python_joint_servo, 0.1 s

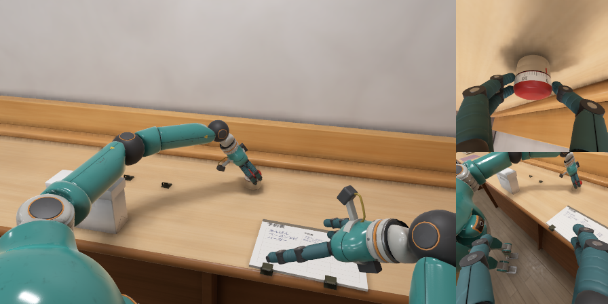R joints 82 63 -9 98 125 -93 63, 449 -137 265, -8 82 -56, 100 6 -5, 126, tips 0 -75 146, 12 74 147, -12 74 147. L joints 103 69 -81 52 -78 53 86, 750 419 49, 57 -9 -82, 16 99 0, 59, tips 0 40 146, 12 -35 147, -12 -36 147. Torso joints 423. Camera 59 -474 671, 50 76 -43, 84 -54 2
right.servo_j([1.429, 1.091, -0.160, 1.709, 2.176, -1.629, 1.102])
right.gripper.move(0.126)
right.move_thumb(0.000, -0.075, 0.146)
right.move_index(0.012, 0.074, 0.147)
right.move_middle(-0.012, 0.074, 0.147)
left.servo_j([1.805, 1.201, -1.415, 0.912, -1.356, 0.930, 1.509])
left.gripper.move(0.059)
left.move_thumb(0.000, 0.040, 0.146)
left.move_index(0.012, -0.035, 0.147)
left.move_middle(-0.012, -0.036, 0.147)
torso.move(0.423)

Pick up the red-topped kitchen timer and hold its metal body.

right.servo_j([1.414, 1.077, -0.149, 1.712, 2.165, -1.611, 1.072])
right.gripper.move(0.109)
right.move_thumb(0.000, -0.063, 0.146)
right.move_index(0.012, 0.062, 0.147)
right.move_middle(-0.012, 0.062, 0.147)
left.servo_j([1.821, 1.216, -1.416, 0.941, -1.364, 0.939, 1.533])
left.gripper.move(0.040)
left.move_thumb(0.000, 0.018, 0.141)
left.move_index(0.012, -0.019, 0.143)
left.move_middle(-0.012, -0.019, 0.143)
